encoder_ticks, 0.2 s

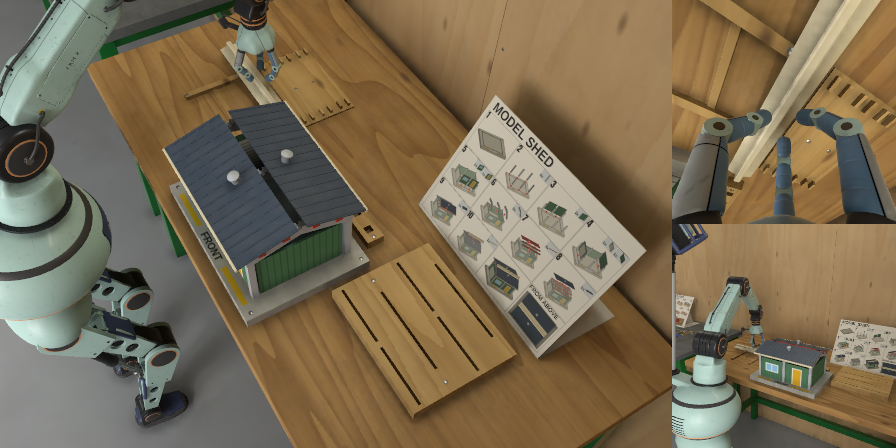R joints -16 41 82 -2 51 17, 549 163 48, 0 0 -100, 100 1 0, 34, tips 0 -25 147, 22 12 146, -22 12 147. Torso joints 285. Base. Camera 47 -1061 1218, 30 51 -81, 86 -50 0
1864,2512,2975,2020,2624,2243,34,0,-25,147,22,12,146,-22,12,147,285,0,0,2048

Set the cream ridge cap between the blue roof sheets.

1865,2532,2975,2019,2605,2249,34,0,-25,147,22,12,146,-21,12,146,285,0,0,2048
